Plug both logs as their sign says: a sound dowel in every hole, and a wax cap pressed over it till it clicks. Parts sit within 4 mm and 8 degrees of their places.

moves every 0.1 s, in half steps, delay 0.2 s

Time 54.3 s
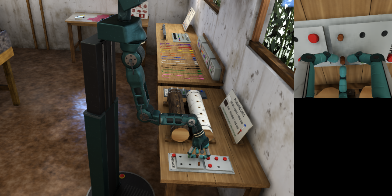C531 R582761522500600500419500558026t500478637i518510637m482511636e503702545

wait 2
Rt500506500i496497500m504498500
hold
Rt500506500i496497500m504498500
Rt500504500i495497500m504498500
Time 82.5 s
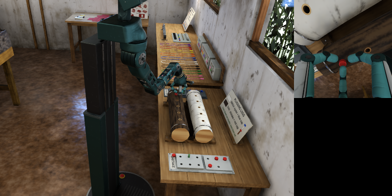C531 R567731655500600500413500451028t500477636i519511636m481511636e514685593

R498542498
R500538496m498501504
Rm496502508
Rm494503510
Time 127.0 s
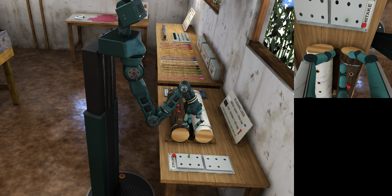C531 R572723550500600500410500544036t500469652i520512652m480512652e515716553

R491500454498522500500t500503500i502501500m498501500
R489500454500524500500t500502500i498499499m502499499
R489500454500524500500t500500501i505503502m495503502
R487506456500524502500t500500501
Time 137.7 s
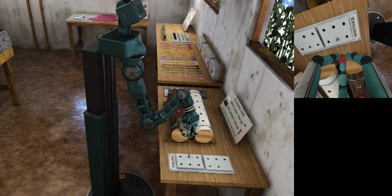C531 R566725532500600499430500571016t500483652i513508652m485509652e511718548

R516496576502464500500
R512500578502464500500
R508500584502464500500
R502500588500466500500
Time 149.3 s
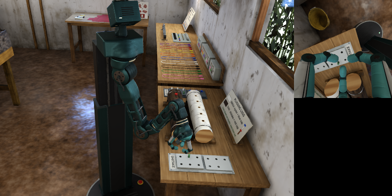C531 R548723493500600500444500583026t500478637i519511636m481511636e501716526

B500500432
B500500436
B500500442
B500500449
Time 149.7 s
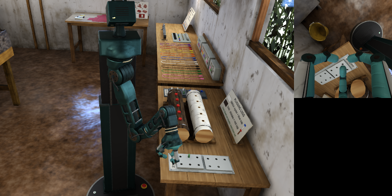C531 R532723476500600500463500593026t500478637i519511636m481511636e493716519

R500500502 B500500455
B500500462
B500500470
R502500500 B500500479
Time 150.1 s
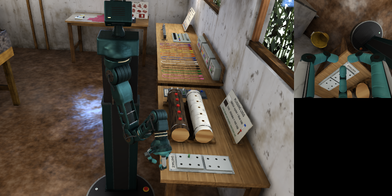C531 R519723468500600500477500597026t500478637i519511636m481511636e487716515

B500500487
R502500500
hold
hold
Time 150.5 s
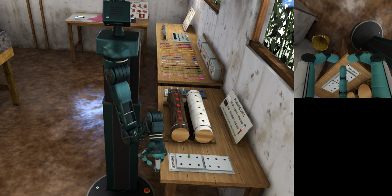C531 R514723465500600500483500598026t500478637i519511636m481511636e484716514

hold
hold
B498500500
B493500500
B485500500
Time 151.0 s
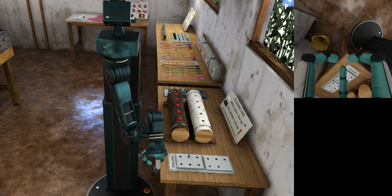C531 R515723465500600500482500598026t500478637i519511636m481511636e484716514

B476500500
B467500500
B460500500
B454500500
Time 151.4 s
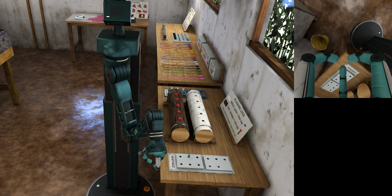C531 R515723470500600500482500598026t500478637i519511636m481511636e484716519

B448500500
B442500500
B437500500
B434500500
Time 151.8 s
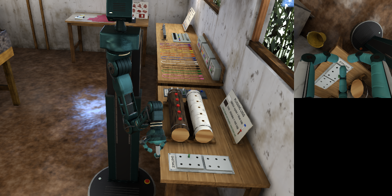C531 R516723490500600500482500598026t500478637i519511636m481511636e485716539

B431500500
B429500500
B428500500
B429500500
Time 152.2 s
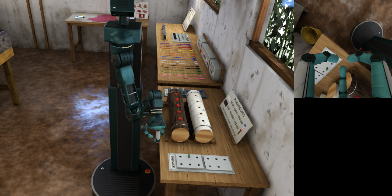C531 R517723518500600500482500598026t500478637i519511636m481511636e487716567

B430500501
B432500501
B435500500
B439500500
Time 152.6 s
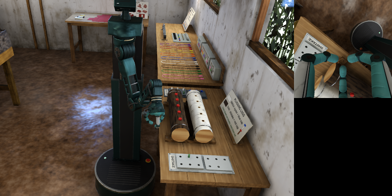C531 R518723549500600500482500598026t500478637i519511636m481511636e488716598

B444500500
B450500500
B456500500
B462500500
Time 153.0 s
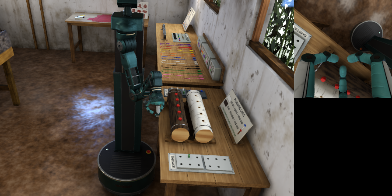C531 R519723576500600500482500598026t500478636i519511636m481511636e489716624

B470500500
B478500500
B487500500
hold
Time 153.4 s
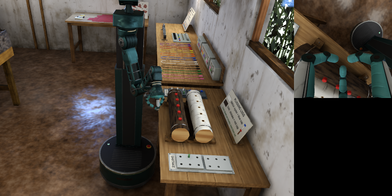C531 R520723593500600500482500598026t500478636i519511636m481511636e490716641

hold
hold
hold
hold
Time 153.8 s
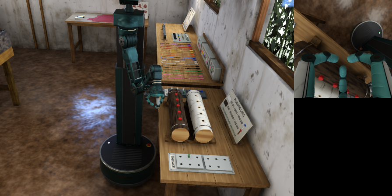C531 R520723596500600500482500598026t500478636i519511636m481511636e490716645

hold
hold
hold
hold
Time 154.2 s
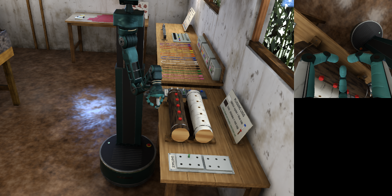C531 R520723596500600500482500598026t500478636i519511636m481511636e490716644

B500500504
B500500510
B500500519
B500500527
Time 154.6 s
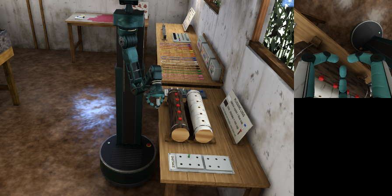C531 R520723596500600500482500598026t500478636i519511636m481511636e490716644

R502500500 B500500534
B500500541
B500500547
B500500553
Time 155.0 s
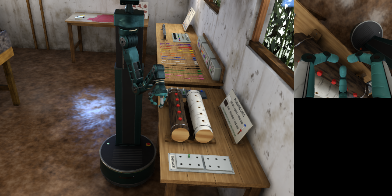C531 R527723600500600500475500597026t500478636i519511636m481511636e493716646

B500500559
B500500565
B500500569
R500500502 B500500573
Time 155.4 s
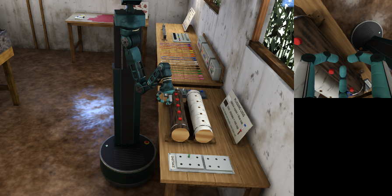C531 R540723610500600500460500592026t500478636i519511636m481511636e499716650

B500500576
B500500580
B500500583
B500500584
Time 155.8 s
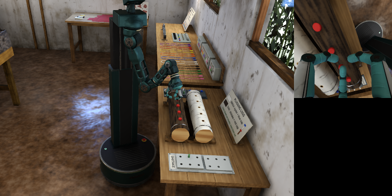C531 R555723626500600500441500581026t500478636i519511636m481511636e506716657

B500500584
B500500584
R500500500 B500500584
B500500584
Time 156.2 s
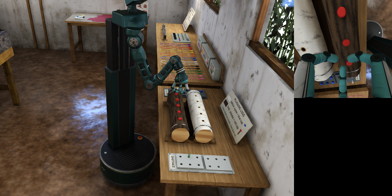C531 R567723649500600500423500564026t500478636i519511636m481511636e513716667

B500500582
B500500578
B500500574
B500500571
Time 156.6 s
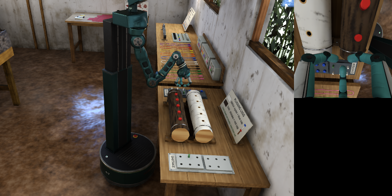C531 R574723674500600500410500543026t500478636i519511636m481511636e516716678

B500500567
B500500562
B500500556
B500500549
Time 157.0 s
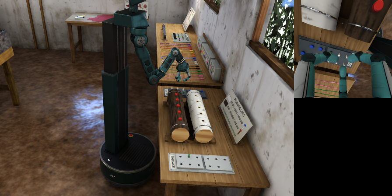C531 R574723697500600500403500523026t500478636i519511636m481511636e517716688

B500500542
R500500498 B500500536
B500500529
B500500522
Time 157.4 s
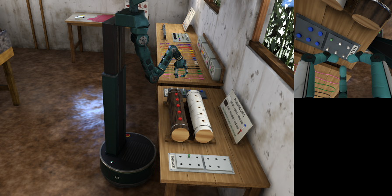C531 R571723712500600500400500508026t500478636i519511636m481511636e517716695

B500500514
R500500498
hold
hold
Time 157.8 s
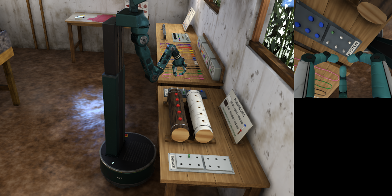C531 R569723719500600500400500501026t500478636i519511636m481511636e516716698

hold
hold
R496516504500508500500
R494534510500516500500
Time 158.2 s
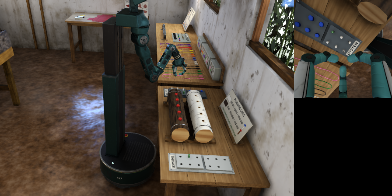C531 R569723719500600500400500500026t500478636i519511636m481511636e516716698

R490554516500524500500
R487566520500530500500
R485572520500532500500
R485572520500532500500
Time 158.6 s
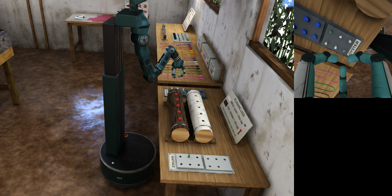C531 R568730721500600500401500511026t500478636i519511636m481511636e511718697

R485572520502532500500
R485566520502532498500
R488554516500526498500
R494538512500516500500
